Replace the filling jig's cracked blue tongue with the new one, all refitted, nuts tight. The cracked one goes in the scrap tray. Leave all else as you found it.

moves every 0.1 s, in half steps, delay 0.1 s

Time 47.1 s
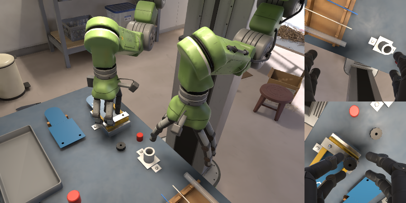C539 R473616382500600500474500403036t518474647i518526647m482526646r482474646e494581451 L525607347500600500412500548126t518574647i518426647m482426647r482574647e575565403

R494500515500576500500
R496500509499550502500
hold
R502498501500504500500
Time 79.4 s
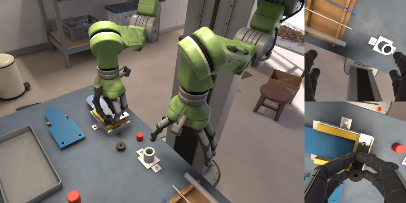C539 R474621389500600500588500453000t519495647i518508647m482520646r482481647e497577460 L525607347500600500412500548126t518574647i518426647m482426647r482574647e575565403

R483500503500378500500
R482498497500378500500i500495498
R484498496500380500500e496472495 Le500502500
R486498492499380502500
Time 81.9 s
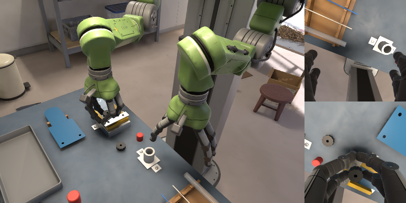C539 R470616381500600500405500532000t519495646i518508646m482520646r482481647e495564453 L525607347500600500412500548126t518574647i518426647m482426647r482574647e575565403

R491490479500576500500
R490496473500594500500
R488498469500604500500
R488498469499606502500
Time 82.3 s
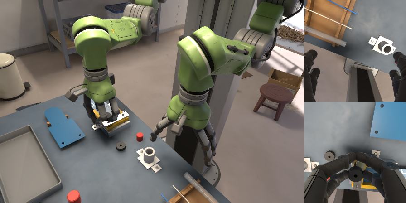C539 R468615376500600500433500574000t519495646i518508646m482520646r482481647e493565448 L525607348500600500412500548126t518574647i518426647m482426647r482574647e575565403

R487498471499606502500
R487498471498606499500
R487498471498606499500
R488500469500604500500
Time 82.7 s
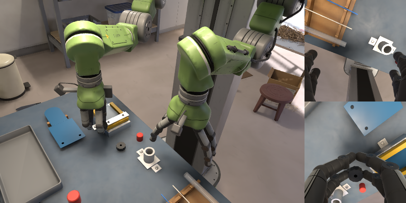C539 R465615369500600500503500600000t519495646i518508646m482520646r482481647e490568441 L525607347500600500412500548126t518574647i518426647m482426647r482574647e575565403

R487512471499600502500i500497498
R489528475499590502500
R494548484500560500500
R497560493500530500500
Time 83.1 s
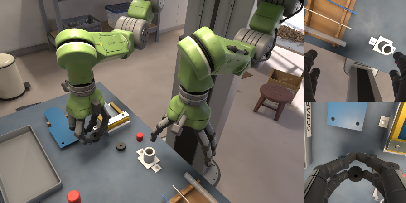C539 R463618363500600500568500573000t519495646i518508646m482520646r482481647e488572434 L525607347500600500412500548126t518574647i518426647m482426647r482574647e575565403

R500560500
R500550503
R500536503
R500522503
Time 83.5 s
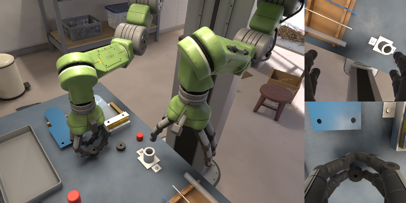C539 R462631362500600501578499563000t519495646i518508646m482520646r482481647e488577434 L525607347500600500412500548126t518574647i518426647m482426647r482574647e575565403

hold
Ri500496499
hold
hold
hold
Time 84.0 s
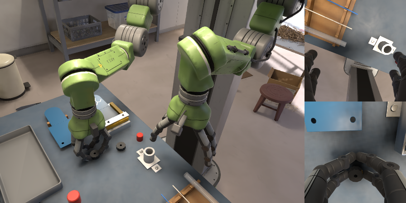C539 R462633362500600500577500563000t519495646i518508646m482520646r482481647e488578434 L525607347500600500412500548126t518574647i518426647m482426647r482574647e575565403

Rt500500499i500498499m500496499r500504499
Rt500490500i500507500m500500499r500500499
Rt500481500i500516500m500505500r500495499
Rt500480501i500519501m500506501r500493500
hold
Rt500495500i500506500m500503500
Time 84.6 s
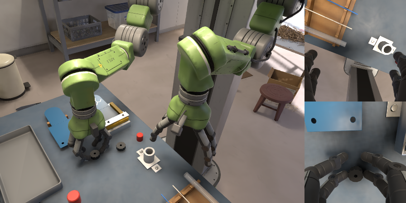C539 R462633362500600500577500563032t519475647i518523647m482524647r482476646e488578434 L525607347500600500412500548126t518574647i518426647m482426647r482574647e575565403

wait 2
Rt500501500
Ri500499500
R502496501
R502488501
R500474503
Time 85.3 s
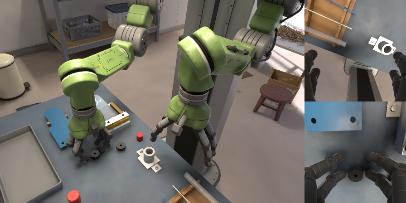C539 R462633362500600500577500563036t519474647i518526647m482526646r482474647e488578434 L525607347500600500412500548126t518574647i518426647m482426647r482574647e575565403

R500460503
R500462503
hold
R502494501500500500500
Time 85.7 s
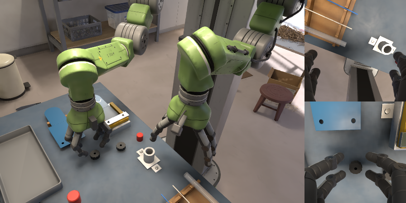C539 R462626362500600500577500563036t519474647i518526647m482526646r482474647e488575434 L525607347500600500412500548126t518574647i518426647m482426647r482574647e575565403

hold
hold
R500470503500504500500t500494500i500506500m500506500r500494500
R501444508500514500500t500489500i500512500m500511500r500489500
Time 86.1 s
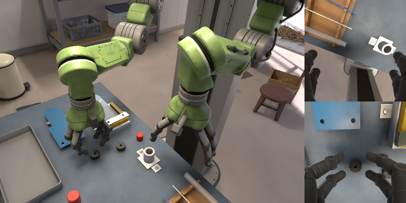C539 R463626362500600500578500563036t519474647i518526647m482526646r482474647e488575434 L525607347500600500412500548126t518574647i518426647m482426647r482574647e575565403

R504448522500550500500t500484500i500516500m500516500r500484500
R508470537500588500500t500483500i500518500m500518500r500482500
R510486544500608500500t500483500i500518500m500518500r500482500
R512494545501614498500t500486500i500515500m500515500r500485500
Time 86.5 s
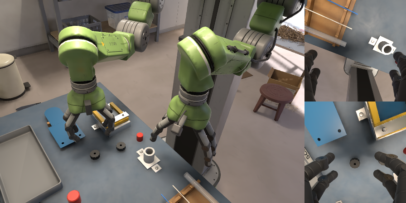C539 R464616367500600499597501523074t519454647i518545647m482545647r482456647e488574436 L525607347500600500412500548126t518574647i518426647m482426647r482574647e575565403

R512500545501614498500e510512534
R512500545501616498500
R511500547500616500500
R511502547500614500500
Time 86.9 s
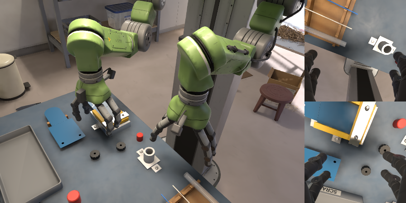C539 R466616376500600499582499443097t519443647i518556647m482556647r482444647e491578444 L525607347500600500412500548126t518574647i518426647m482426647r482574647e575565403

R512500545501614498500
R512500545501616498500
R512500545501616498500
R512500545501616498500
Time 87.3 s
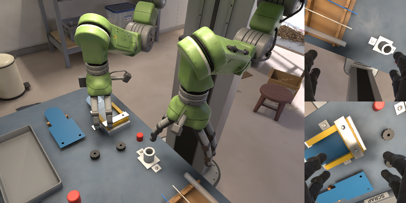C539 R468616386500600499512499401097t519443647i518556647m482556647r482444647e493582452 L525607347500600500412500548126t518574647i518426647m482426647r482574647e575565403

R512500545500614500500
R512504545500610500500
R509526536501588498500
R507548525501560498500
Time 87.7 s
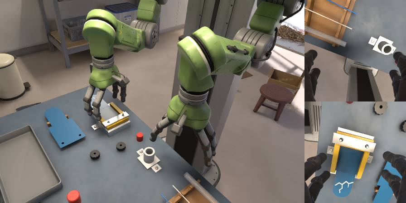C539 R471618396500600499432500427097t519443647i518556647m482556647r482444647e497584462 L525607348500600500412500548126t518574647i518426647m482426647r482574647e575565403

R502554511500530500500
R500546503
R500526500
hold
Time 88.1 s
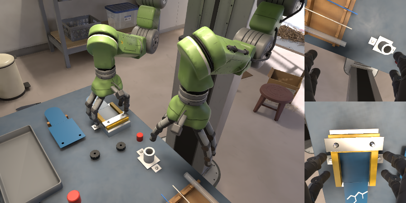C539 R471627397500600500422500437097t519443647i518556647m482556647r482444647e498589464 L525607347500600500412500548126t518574647i518426647m482426647r482574647e575565403

R503500502
Re503468507
Re503466507
hold
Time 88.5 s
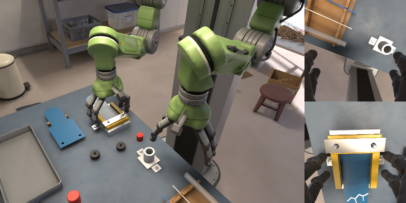C539 R471628397500600499423500437097t519443647i518556647m482556647r482444647e498590465 L525607348500600500412500548126t518574647i518426647m482426647r482574647e575565403

hold
Rt500504500i500498500m500497500r500502500
Rt500506500i500496500m500495500r500504500
Rm500495500
Ri500496500m500495500r500504500
Ri500496500m500495500r500504500
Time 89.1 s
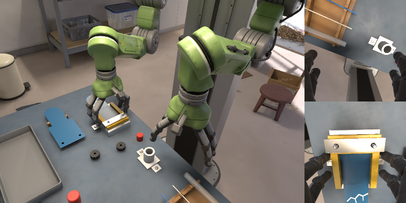C539 R471628397500600499423500437088t519449647i518553647m482552647r482447647e498590465 L525607348500600500412500548126t518574647i518426647m482426647r482574647e575565403

Rt500501500i500496500m500495500r500504500
Rt500502500i500496500m500495500r500504500
Rt500503500i500496500m500495500r500504500
Rt500503500i500496500m500501500r500504500
